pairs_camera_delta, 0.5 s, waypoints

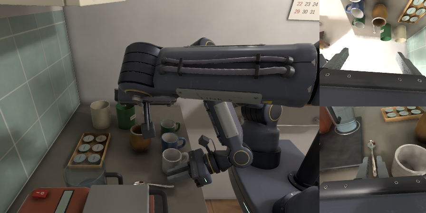R 39 226 645, -90 38 23, 2 -49 87, 18. L -35 -12 525, -5 19 98, -100 -1 -4, 110. Camera 563, 3 -88 -48

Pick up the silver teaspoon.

R: position x=-22 y=+38 z=+18 rotation rx=+0.0 ry=+0.0 rz=-0.1 | L: position x=+0 y=+0 z=+0
